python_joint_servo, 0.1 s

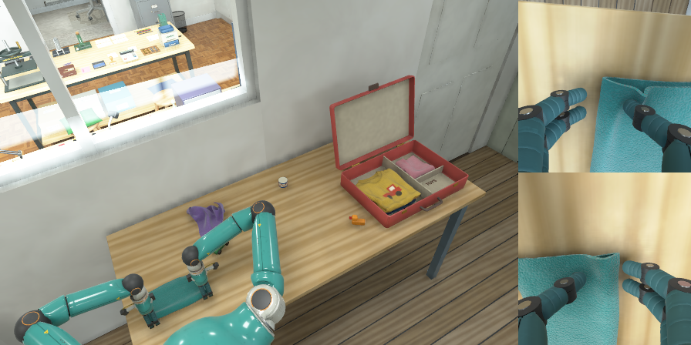R joints 118 60 -94 124 -88 72 89, 404 -106 32, 1 -1 -100, -100 1 -1, 40, tips 0 -29 145, 12 28 146, -12 28 147. L joints 116 61 -92 123 -89 73 86, 406 114 29, 0 0 -100, 100 -1 0, 40, tips 0 29 146, 12 -28 147, -12 -28 147. Torso joints 395. Base. Camera -422 -32 1334, 68 -31 -67, -48 -87 -9
right.servo_j([2.057, 1.042, -1.638, 2.158, -1.543, 1.259, 1.547])
right.gripper.move(0.040)
right.move_thumb(0.000, -0.029, 0.145)
right.move_index(0.012, 0.028, 0.146)
right.move_middle(-0.012, 0.028, 0.147)
left.servo_j([2.019, 1.068, -1.611, 2.155, -1.546, 1.272, 1.504])
left.gripper.move(0.040)
left.move_thumb(0.000, 0.029, 0.146)
left.move_index(0.012, -0.028, 0.147)
left.move_middle(-0.012, -0.028, 0.147)
torso.move(0.395)
base.move(0.000, 0.000, 0.000)

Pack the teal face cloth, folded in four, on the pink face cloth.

right.servo_j([2.070, 1.048, -1.626, 2.158, -1.522, 1.271, 1.541])
left.servo_j([2.032, 1.077, -1.600, 2.158, -1.526, 1.283, 1.498])
left.move_thumb(0.000, 0.030, 0.146)
left.move_index(0.012, -0.027, 0.147)
